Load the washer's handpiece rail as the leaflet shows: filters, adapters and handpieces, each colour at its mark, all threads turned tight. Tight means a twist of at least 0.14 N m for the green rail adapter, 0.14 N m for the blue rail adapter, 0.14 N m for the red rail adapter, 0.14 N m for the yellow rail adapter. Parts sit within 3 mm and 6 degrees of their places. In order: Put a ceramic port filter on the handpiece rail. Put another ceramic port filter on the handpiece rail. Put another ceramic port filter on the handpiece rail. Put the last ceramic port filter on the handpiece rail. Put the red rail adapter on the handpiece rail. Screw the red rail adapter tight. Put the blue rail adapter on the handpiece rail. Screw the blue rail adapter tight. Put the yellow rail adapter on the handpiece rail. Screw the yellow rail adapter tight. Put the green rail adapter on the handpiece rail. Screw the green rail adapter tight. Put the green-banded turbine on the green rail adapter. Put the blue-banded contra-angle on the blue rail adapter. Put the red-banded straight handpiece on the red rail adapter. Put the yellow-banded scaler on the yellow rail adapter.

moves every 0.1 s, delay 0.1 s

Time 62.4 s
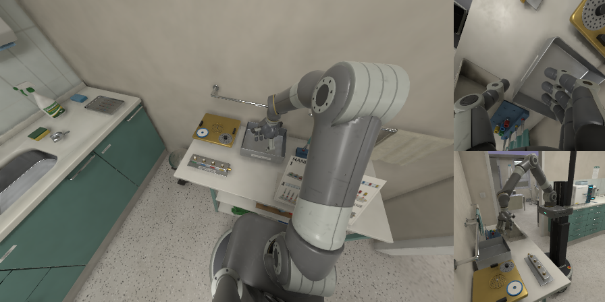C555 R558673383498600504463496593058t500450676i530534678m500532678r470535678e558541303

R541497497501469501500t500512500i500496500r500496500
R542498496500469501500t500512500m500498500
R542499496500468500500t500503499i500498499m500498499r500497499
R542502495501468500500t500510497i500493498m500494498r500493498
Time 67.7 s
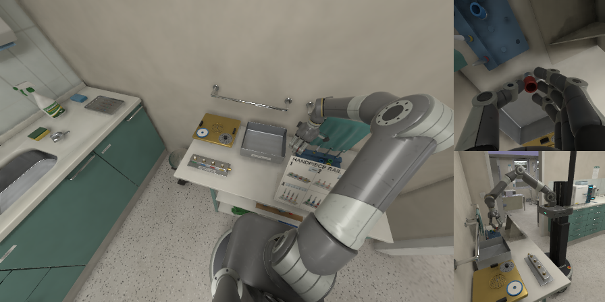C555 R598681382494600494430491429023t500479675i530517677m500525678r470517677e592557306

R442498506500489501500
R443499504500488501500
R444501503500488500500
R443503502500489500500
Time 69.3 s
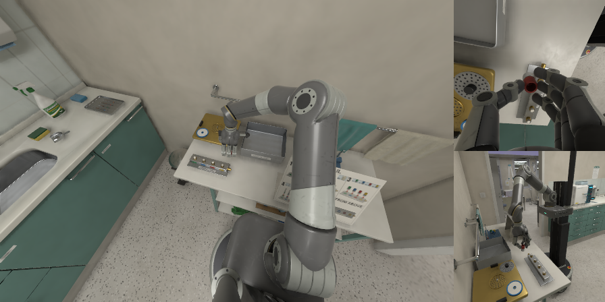C555 R499690379499600490491490401023t500479675i530517677m500525678r470517677e550564326

R454511489501494501500
R461510491501495500500t500505499i500499500m500490497r500499500
R471510492500496500500
R481511495
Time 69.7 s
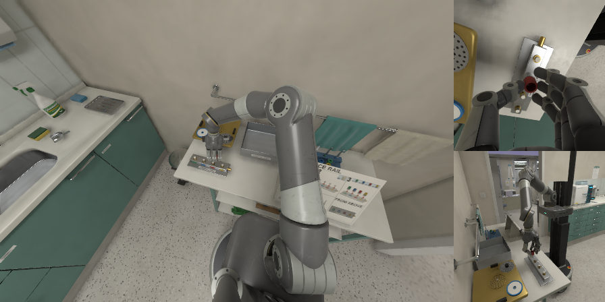C555 R479695375500600490500490400023t500479675i530516677m500525678r470517677e539569329

R491509498
R497504498
hold
R500499500
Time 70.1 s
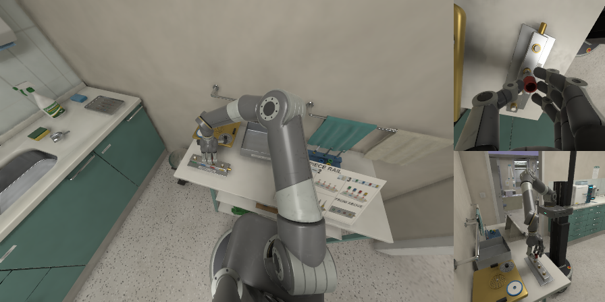C555 R476698373500600490501490400023t500478676i530516676m500524678r470516677e537570330

hold
R502501501
R506502502501500500500
R507504502
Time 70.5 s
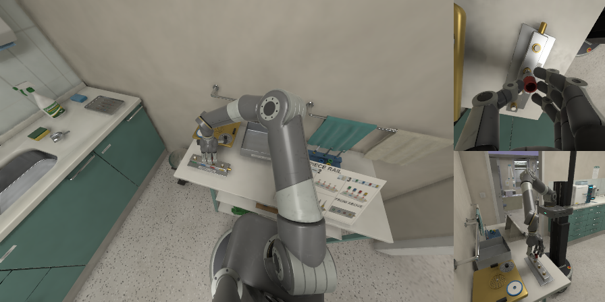C555 R476699374500600491501491400023t500478676i530516676m500524678r470516677e538570330

R504505501
R501506500
R500507500
R500506499
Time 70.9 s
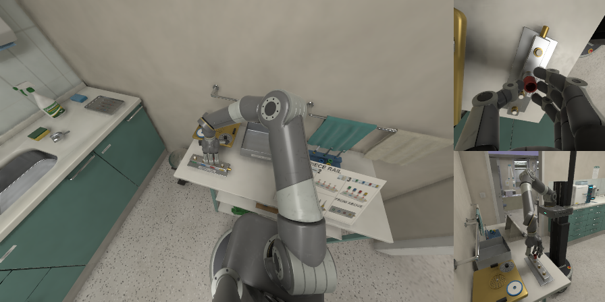C555 R478701374500600491501491400023t500478676i530516676m500524678r470516677e538572331

R501506500
R501506499
hold
hold
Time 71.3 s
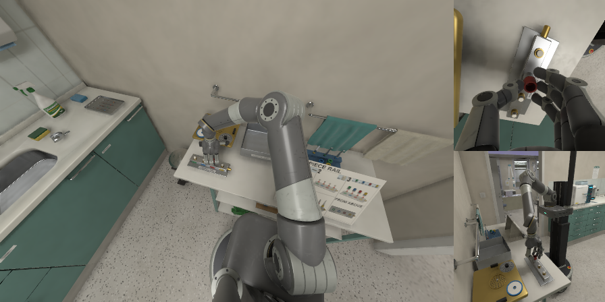C555 R478703374500600491501491400023t500478676i530516676m500524678r470516677e537573331

R499501500
hold
R500501500500512500500
R501502499500533500500
R501502499500547500500
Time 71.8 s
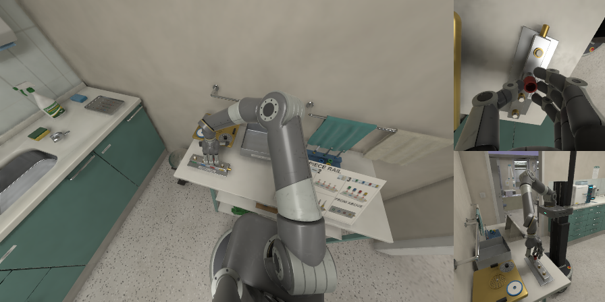C555 R478703374499600491487491401022t500478676i530516676m500524678r470516677e537571331

R501502499500552501500
R501502498500552501500
R501502498499551500500
R501502498499551500500
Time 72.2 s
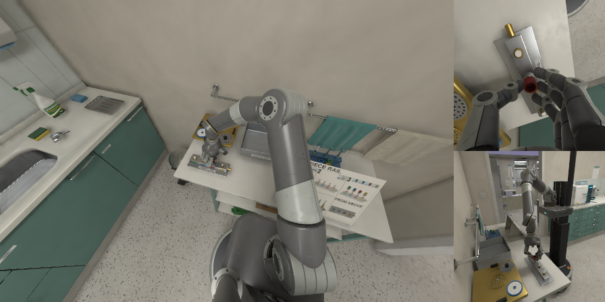C555 R478704374493600495422491438022t500478676i530516676m500524678r470516677e534566327

R501501498500551500500
R500502497500551501500
R500502498500551501500
R500501498500553500500
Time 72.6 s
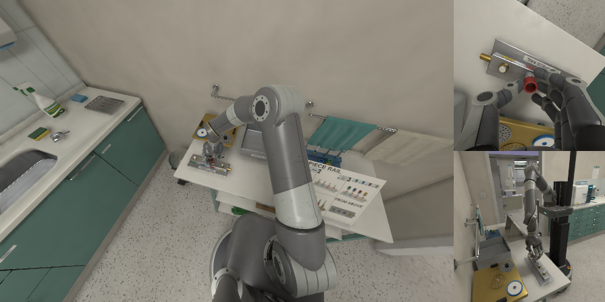C555 R478704373490600500400490501022t500478676i530516676m500524678r470516677e530562323

R500501498500554500500
R499501498500555500500
R499502498500556500500
R499502499500557500500e460500480
